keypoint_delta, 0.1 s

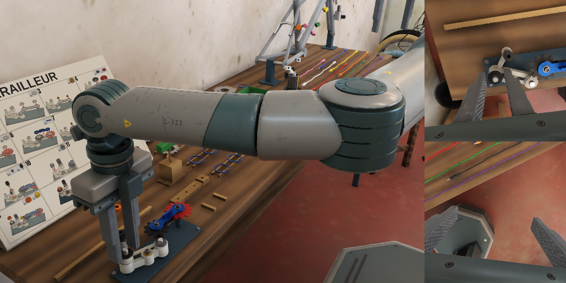R 663 314 1523, 0 100 0, 93 0 38, 128. L -152 480 528, 0 100 0, 55 0 83, 31. Base. Camera 1323, 0 46 89, 100 0 0

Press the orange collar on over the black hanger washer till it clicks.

R500500500 L498483507500500499500500499 B500500500
